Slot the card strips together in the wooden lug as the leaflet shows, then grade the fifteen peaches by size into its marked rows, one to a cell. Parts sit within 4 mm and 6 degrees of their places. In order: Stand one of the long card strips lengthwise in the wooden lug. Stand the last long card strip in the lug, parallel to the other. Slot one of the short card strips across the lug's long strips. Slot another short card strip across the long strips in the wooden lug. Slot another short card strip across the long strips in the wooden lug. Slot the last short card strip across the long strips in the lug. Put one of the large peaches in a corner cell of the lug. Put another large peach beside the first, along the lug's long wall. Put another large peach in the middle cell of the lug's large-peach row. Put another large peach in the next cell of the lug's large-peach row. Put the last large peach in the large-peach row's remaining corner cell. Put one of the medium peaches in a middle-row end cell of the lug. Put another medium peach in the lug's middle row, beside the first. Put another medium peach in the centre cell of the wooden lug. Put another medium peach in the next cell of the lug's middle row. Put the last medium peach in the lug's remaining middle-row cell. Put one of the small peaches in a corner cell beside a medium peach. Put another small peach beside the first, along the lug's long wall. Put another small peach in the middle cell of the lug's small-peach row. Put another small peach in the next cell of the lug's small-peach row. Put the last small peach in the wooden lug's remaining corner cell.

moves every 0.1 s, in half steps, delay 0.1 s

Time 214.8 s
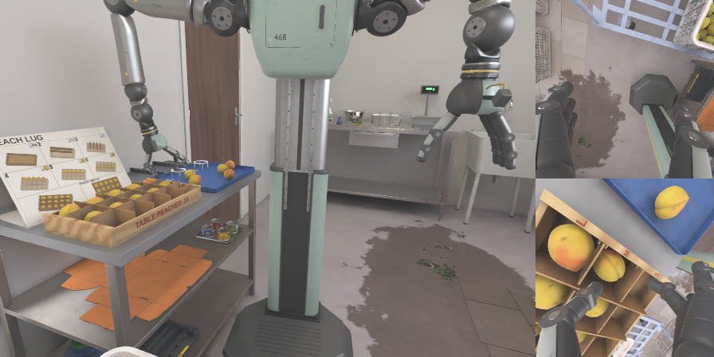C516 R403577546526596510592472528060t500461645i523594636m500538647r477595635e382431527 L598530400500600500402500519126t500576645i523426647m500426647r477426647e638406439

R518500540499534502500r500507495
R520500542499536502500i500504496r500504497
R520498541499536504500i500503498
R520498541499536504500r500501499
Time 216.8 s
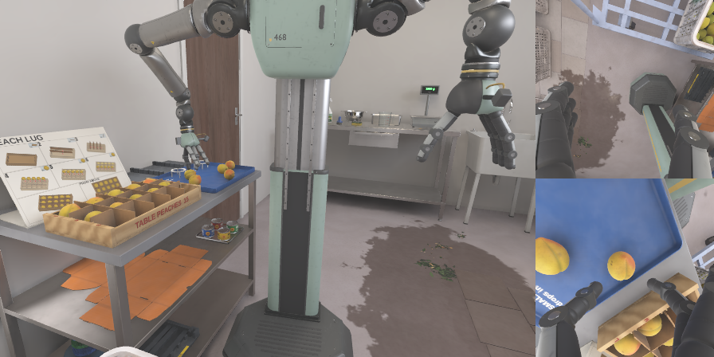C516 R420583582513598484562480424060t500460645i523603629m500538647r477601631e387458547 L598530400500600500402500519126t500576645i523426647m500426647r477426647e638406439

hold
hold
R504502501
R507510504
R511522505
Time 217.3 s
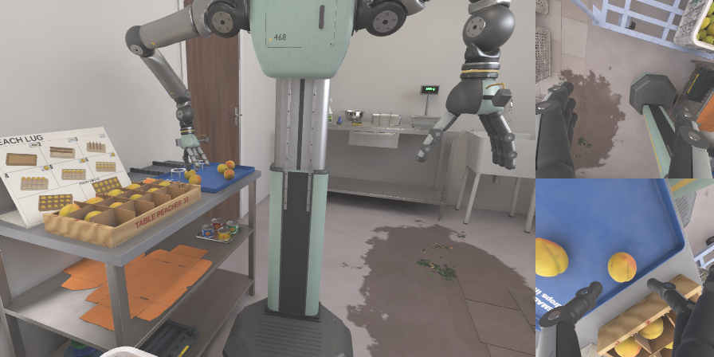C516 R420584582513598485562480424060t500460645i523603629m500538647r477601631e388459548 L598530400500600500402500519126t500576645i523426647m500426647r477426647e638406439

R512536503
R508546500t500502500m500498500r500502498
R504540499t500505500m500495500
R504530499t500509500m500491500
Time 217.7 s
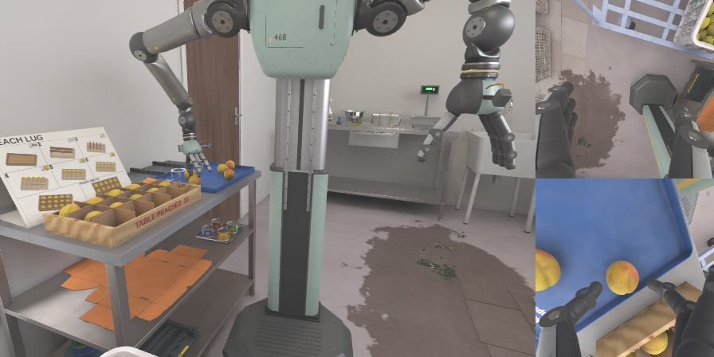C516 R423593582513598484562480424059t500461645i523603629m500537647r477601631e390466551 L598530400500600500402500519126t500576645i523426647m500426647r477426647e638406439

R504516499t500511500m500489500r500502498
Rt500505500m500496500
Rt500503499i500498501m500493498r500501499
Rt500507498i500495504m500485496r500499501
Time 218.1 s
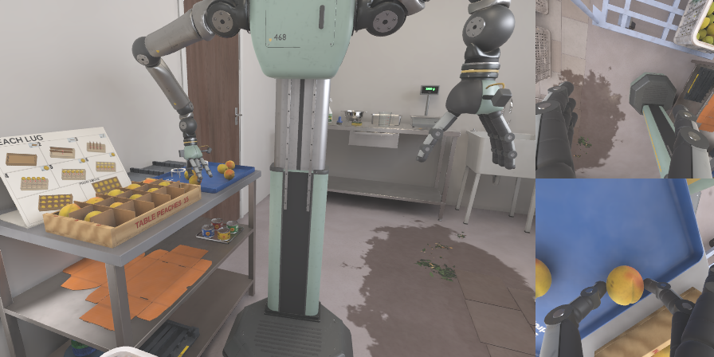C516 R423596582513598485562480424047t500467645i523603629m500532647r477600632e391467551 L598530400500600500402500519126t500576645i523426647m500426647r477426647e638406439

Rt500512497i500494505m500479494r500495504
R499500502i500494505m500481495r500493505
Rt500515497i500494505m500481495r500493505
R501498502i500493505r500493505
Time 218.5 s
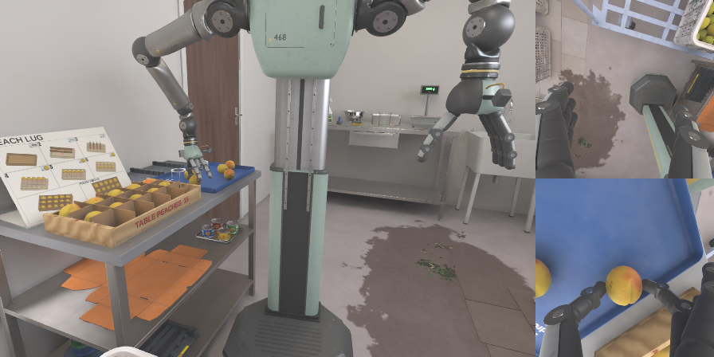C516 R423596582513598485562480424043t500467645i523596634m500528646r477594636e391468551 L598530400500600500402500519126t500576645i523426647m500426647r477426647e638406439

R501482502i500493504r500493504
R502462501i500493504m500481495r500493504
R502438499t500513497i500493504r500495503
R503420490500498500500i500493504r500494503
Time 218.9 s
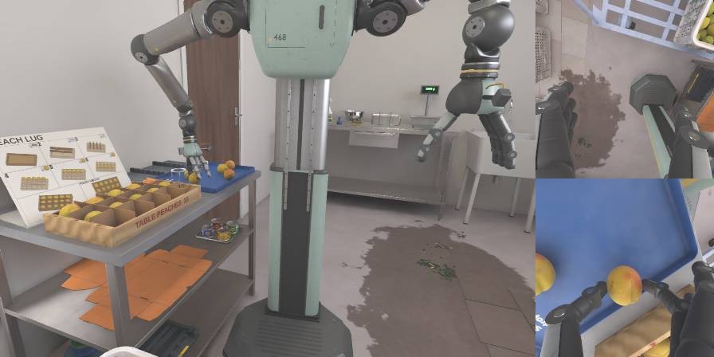C516 R423590582513598485562480424042t500469645i523588640m500529646r477586641e389462549 L598530400500600500402500519126t500576645i523426647m500426647r477426647e638406439

R501416471500492500500i500493504
R501428449500484500500i500493504
R501452426500476500500r500496502
R498478404498472499500
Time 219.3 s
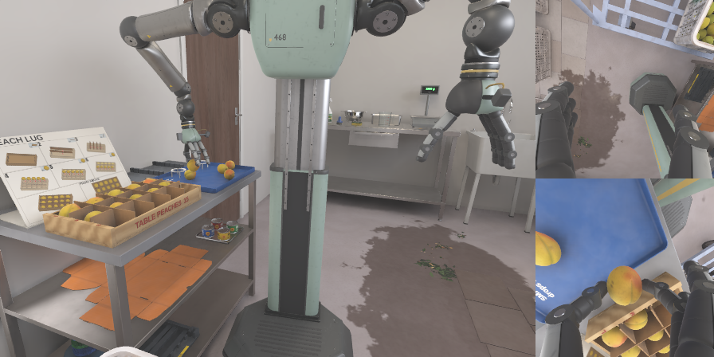C516 R423574573513598487569481430042t500469645i523580644m500528646r477581644e383447539 L598530400500600499402500519126t500576645i523426647m500426647r477426647e638406439

R495494395499470498500
R493498393501468498500
R488500396500468500500
R482500394500468500500
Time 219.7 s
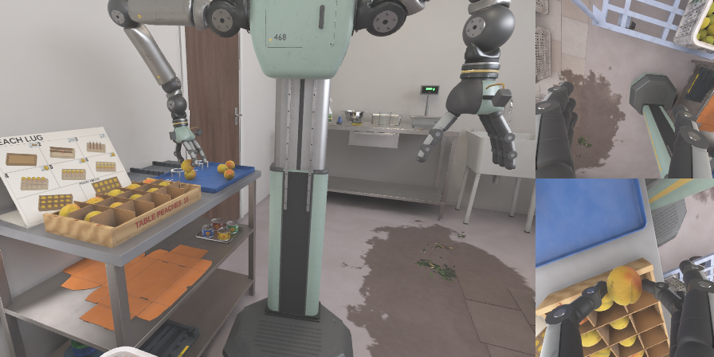C516 R422572553516598490582481446042t500469645i523578645m500528646r477578645e382437532 L598530400500600500402500519126t500576645i523426647m500426647r477426647e638406439

R478500395500468500500
R476498394501470498500
R471498397501472498500
R467500398500470500500
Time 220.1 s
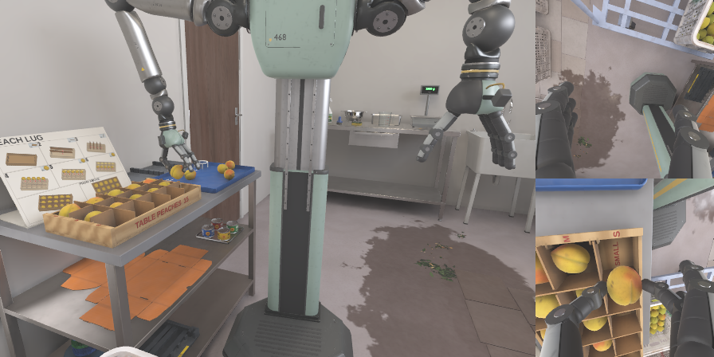C516 R416572526519598494593480470042t500469645i523578645m500528646r477578645e383427526 L598530400500600500402500519126t500576645i523426647m500426647r477426647e638406439

R466500400500470500500
R464500400500472500500
R466498400500472500500
R466498400500472500500
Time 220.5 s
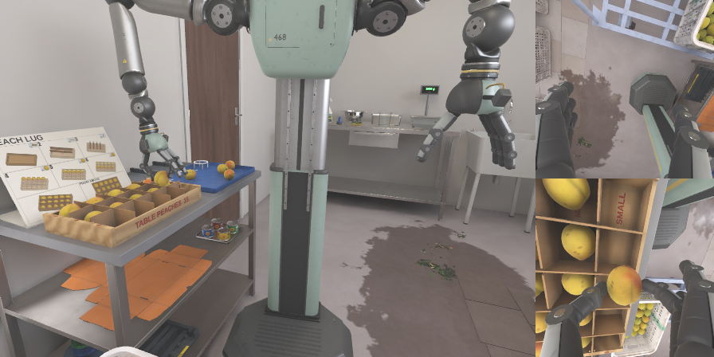C516 R408573503520598498598480492042t500469645i523578645m500528646r477578645e382430526 L598530400500600500402500519126t500576645i523426647m500426647r477426647e638406439

R466500400502472501500
R465500398502470501500
R464500400500472500500
R464500402500472500500
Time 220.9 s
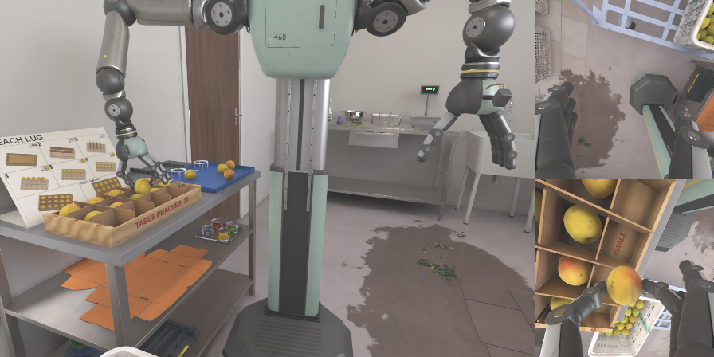C516 R400573481520598503597480514042t500469645i523578645m500528646r477578645e382449529 L598530400500600500402500519126t500576645i523426647m500426647r477426647e638406439

R467504406502472501500e522640471
R473512414502476501500
R483534438499482502500
R493558465499488502500
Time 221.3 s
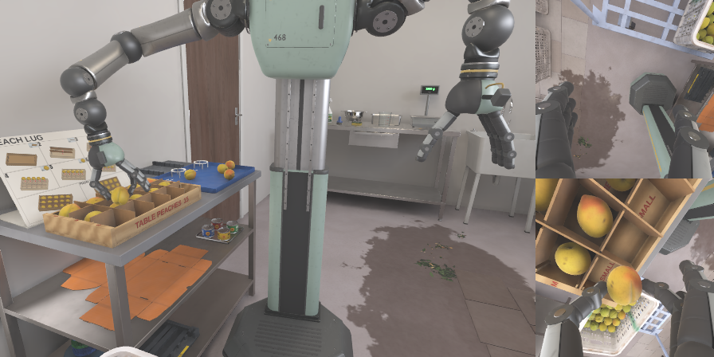C516 R393575460520598506593479532042t500469645i523578645m500528646r477578645e387474520 L598530400500600500402500519126t500576645i523426647m500426647r477426647e638406439

R499568489501494502500
R504566501
R506554508
R505534505
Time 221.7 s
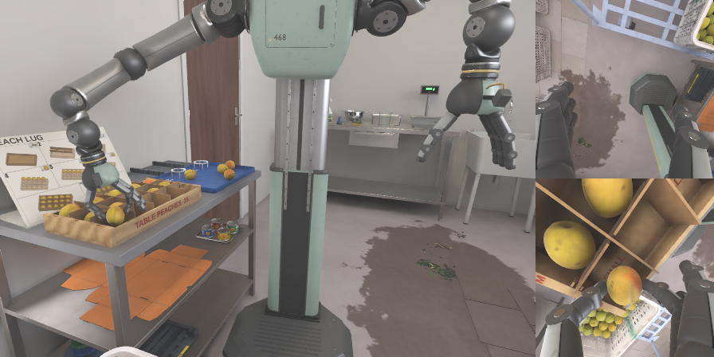C516 R393589458519598508591479535042t500469645i523578645m500528646r477578645e391484515 L598530400500600500402500519126t500576645i523426647m500426647r477426647e639406439

R505516503
hold
R501498502
hold
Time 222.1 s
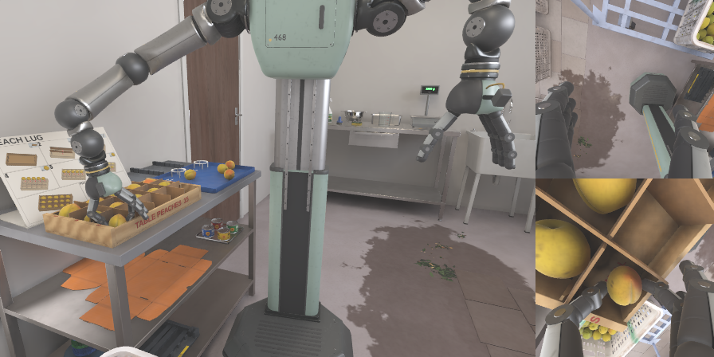C516 R393593458518598508591480535042t500469645i523578645m500528646r477578645e392485515 L598530400500600500402500519126t500576645i523426647m500426647r477426647e638406439

hold
hold
hold
R501496502
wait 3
Rt500507499m500490498
Rt500499500m500499500
Rm500501500
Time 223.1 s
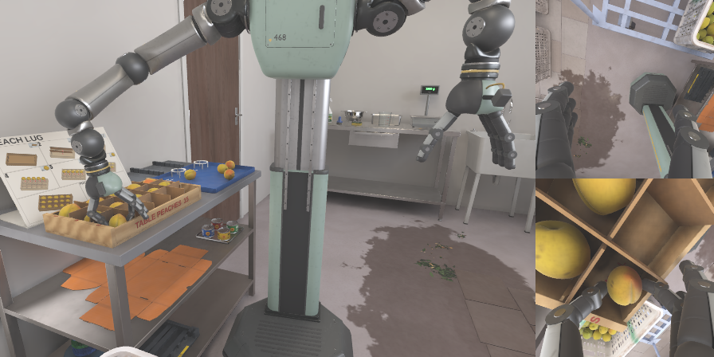C516 R393592458518598508591480535043t500468645i523578645m500529647r477578645e392485515 L598530400500600500402500519126t500576645i523426647m500426647r477426647e638406439

hold
Rt500499500m500500499
Rm500501500
R499490502
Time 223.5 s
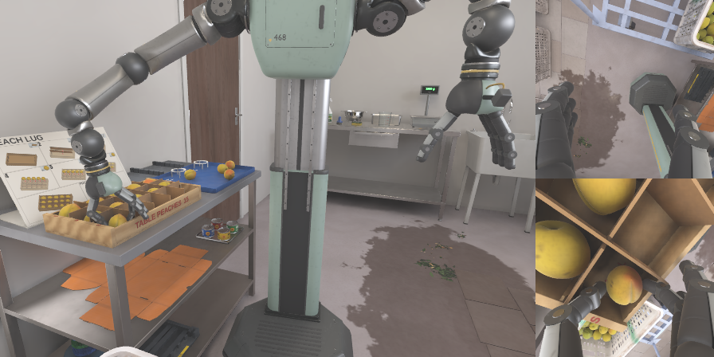C516 R393592458518598508591480535046t500466645i523578645m500531646r477578645e392485515 L598530400500600500402500519126t500576645i523426647m500426647r477426647e638406439

R498474499
R498452501t500497500i500506497m500504500r500506497
R499432504t500493500i500514492m500507500r500514492
R507434522500502500500t500494500i500517489r500519489e475444524
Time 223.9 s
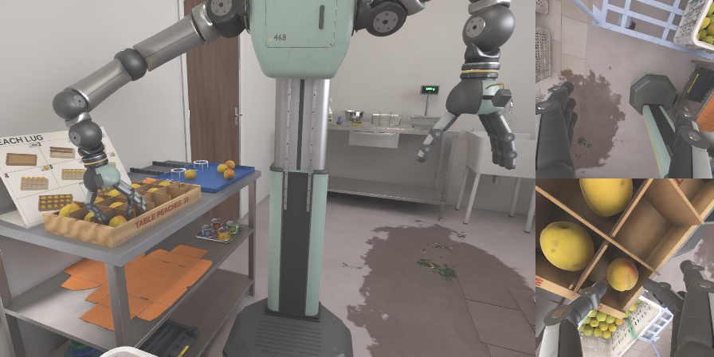C516 R392583458518598508592480535052t500464645i523583643m500534646r477583643e389479518 L598530400500600500402500519126t500576645i523426647m500426647r477426647e638406439

R519456546500504500500i500516489r500516490e476436537
R529478570501506498500i500512491r500511491e480432546
R537490588499508498500i500508494r500506495
R540496598498508499500i500505496r500504496
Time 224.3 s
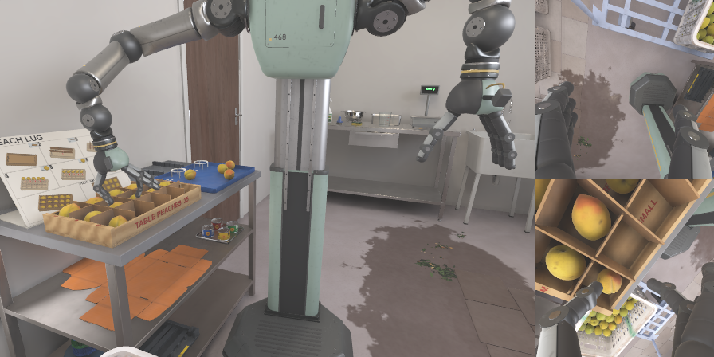C516 R398577472518598507593480531059t500461645i523600631m500538646r477598633e383462527 L598530400500600500402500519126t500576645i523426647m500426647r477426647e638406439

R542498600500508500500r500503498
R542498600501508498500r500504496
R540496598499508498500
R540496599498508499500
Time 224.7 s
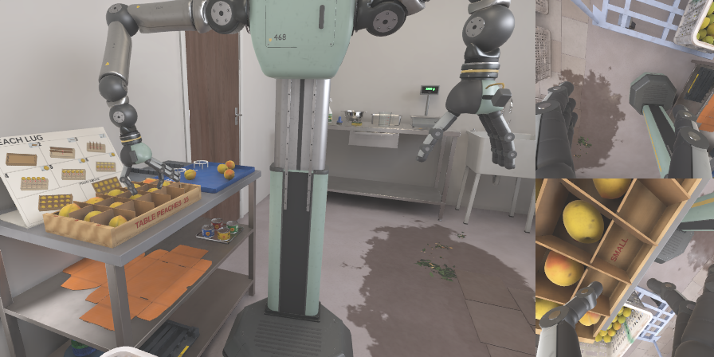C516 R407577494519598506595480525060t500461645i523602630m500538646r477601630e381442529 L598530400500600500402500519126t500576645i523426647m500426647r477426647e638406439

R540498599500508500500r500501499
R538498599500508500500
R539498601498508499500
R540498599498508499500
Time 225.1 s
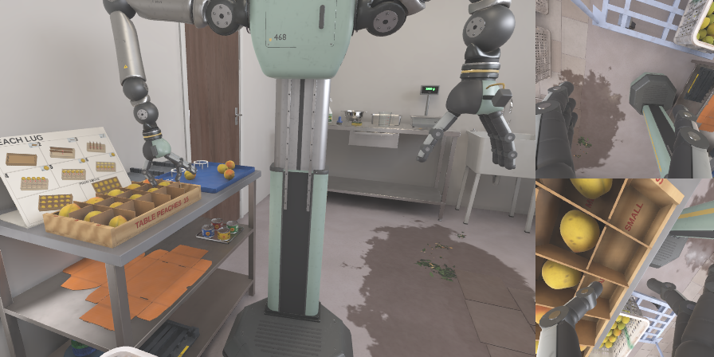C516 R416577516519598504596480519060t500461645i523602630m500538646r477602629e382433527 L598530400500600500402500519126t500576645i523426647m500426647r477426647e638406439

R540500599500508500500
R540500599500508500500
R542498600498508499500
R540498599498508499500
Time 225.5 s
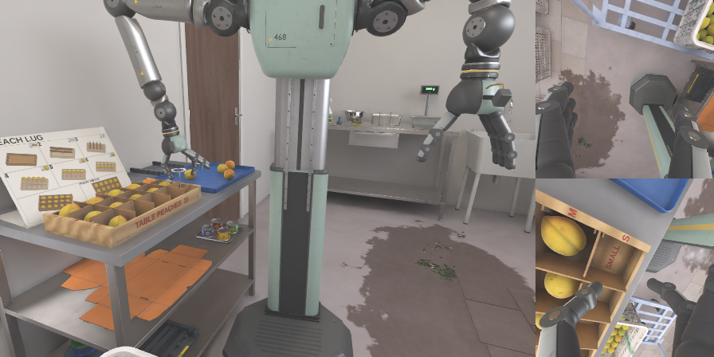C516 R423577535519598503597480513060t500461645i523602629m500538646r477602629e382434528 L598530400500600500402500519126t500576645i523426647m500426647r477426647e638406439

R540500599500508500500
R540500599500508500500
R540498599500508500500
R540498599500508500500
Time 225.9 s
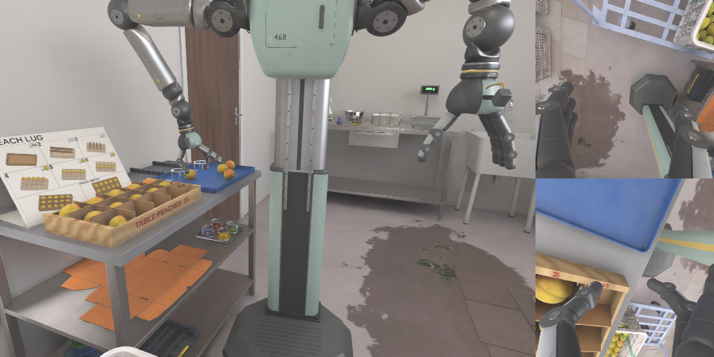C516 R433577559520598502598480506060t500461645i523602629m500538646r477602629e382443534 L598530400500600500402500519126t500576645i523426647m500426647r477426647e638406439

R540500599500508500500
R540500599499508502500
R540498599499508502500
R540498599500508500500
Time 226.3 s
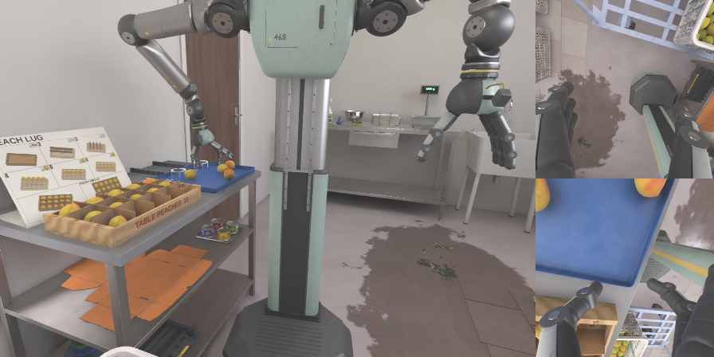C516 R442577580520598500598480500060t500461645i523602629m500538646r477602629e386454545 L598530400500600500402500519126t500576645i523426647m500426647r477426647e638406439

R542500600500508500500
R542500600500508500500
R540500599500510500500
R536504590499508502500
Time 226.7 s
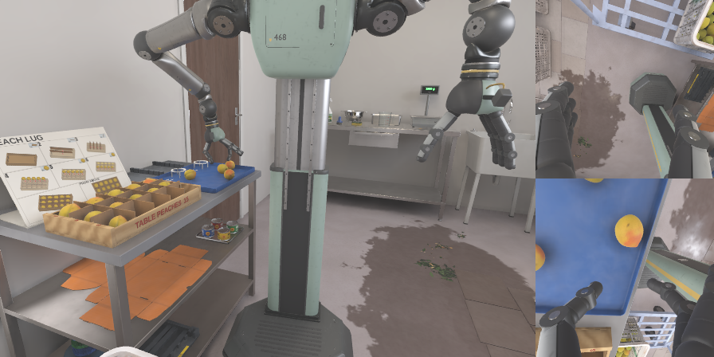C516 R450577600520598499598480494060t500461645i523602629m500538646r477602629e391462555 L598530400500600500402500519126t500576645i523426647m500426647r477426647e638406439

R532514577499506502500
R521526553500504500500
R510534525
R504530509
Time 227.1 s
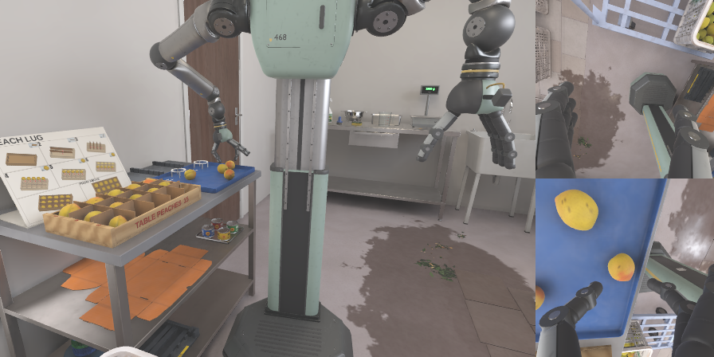C516 R455581614520598498598480490060t500461645i523602629m500538646r477602629e401470567 L598530400500600499402500519126t500576645i523426647m500426647r477426647e638406439

hold
R500502500
hold
hold
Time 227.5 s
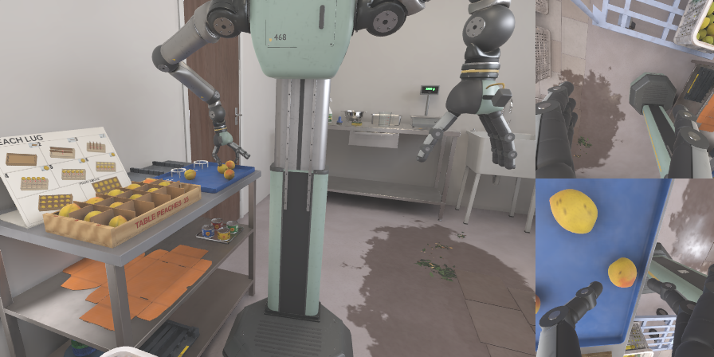C516 R456584614520598498598480490060t500461645i523602629m500538646r477602629e402472568 L598530400500600500402500519126t500576645i523426647m500426647r477426647e638406439

hold
hold
R500502500
hold
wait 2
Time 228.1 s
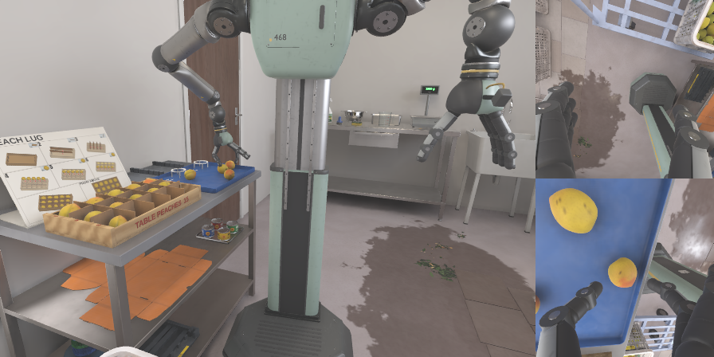C516 R456584614520598498598480490060t500461645i523602629m500538646r477602629e402472568 L598530400500600500402500519126t500576645i523426647m500426647r477426647e638406439

R502498501500496500500
R502498501500490500500
R501500498500484500500
R501500498500478500500
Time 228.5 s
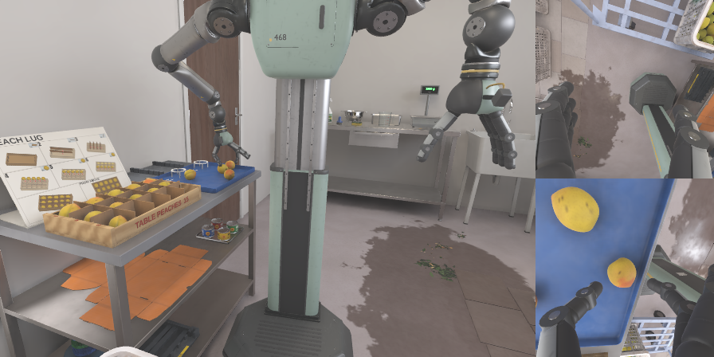C516 R456584614520598500598480497060t500461645i523602629m500538646r477602629e402472567 L598530400500600499402500519126t500576645i523426647m500426647r477426647e638406439

R501500498500476500500
R501500496500476500500
R501500496500478500500
R502500499500478500500
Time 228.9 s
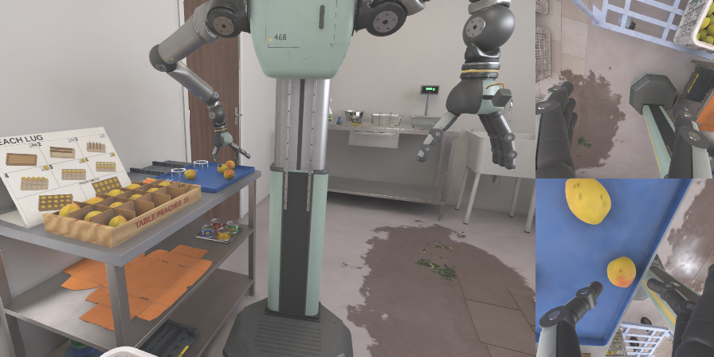C516 R456584613520598503597480515060t500461645i523602629m500538646r477602629e400472565 L598530400500600500402500519126t500576645i523426647m500426647r477426647e638406439

R502500499500476500500
R502500499500476500500
R501504498500480500500
R501514498500486500500
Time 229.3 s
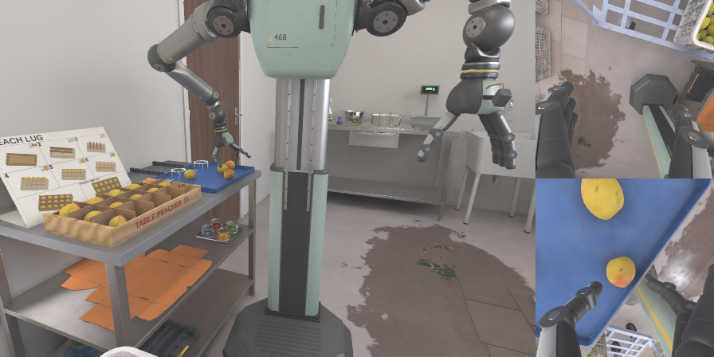C516 R456585613519598507593480531060t500461645i523602629m500538646r477602629e399472564 L598530400500600500402500519126t500576645i523426647m500426647r477426647e638406439

R502532501500492500500
R504548501500496500500t500502500m500498500
R505548503t500505500m500495500
R505538503t500509500m500491500
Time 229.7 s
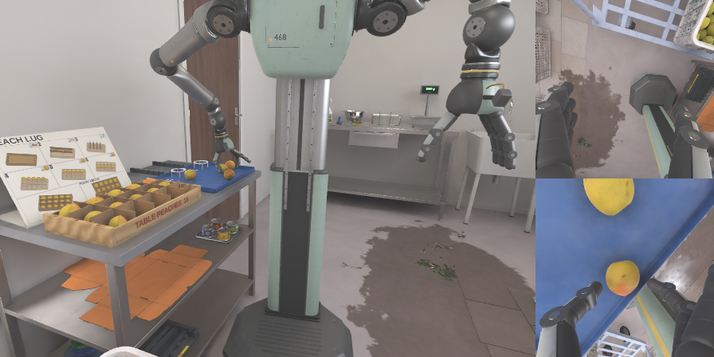C516 R457592612519598507591480535059t500461645i523602629m500537647r477602629e401475564 L598530400500600500402500519126t500576645i523426647m500426647r477426647e638406439

R505520503t500511500m500489500
Rt500505500m500496500
Rt500504499i500498501m500492498r500498502
Rt500508498i500494505m500484496r500495504
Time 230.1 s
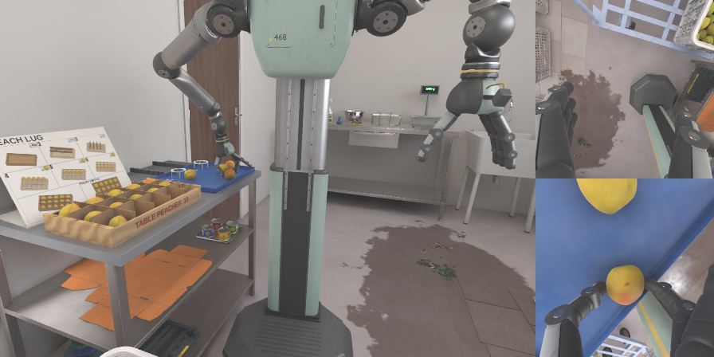C516 R457596613519598507591480535048t500467645i523602630m500532647r477602629e403478565 L598530400500600500402500519126t500576645i523426647m500426647r477426647e638406439

R499502502t500512497i500494505m500480495r500494505
Ri500494505r500494505
Rt500514497i500494505m500479495r500494505
R500498500i500493505m500480495r500493505
